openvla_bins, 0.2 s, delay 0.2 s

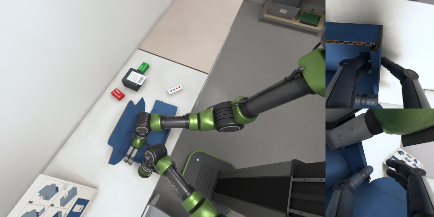R -162 257 766, -42 89 16, -22 7 -97, 26, tips 0 -22 146, 12 21 147, -12 21 147. L -98 307 817, -18 27 95, -42 85 -32, 4, tips 0 8 144, 12 -13 147, -12 -12 146. Base. Camera 903, -4 -42 -91

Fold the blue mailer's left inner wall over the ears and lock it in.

129 129 134 128 128 128 81 128 128 128 128 128 128 128 128 128 128 128 128 128 128 128 0 128 128 128 128 128 128 128 128 128 128 128 128
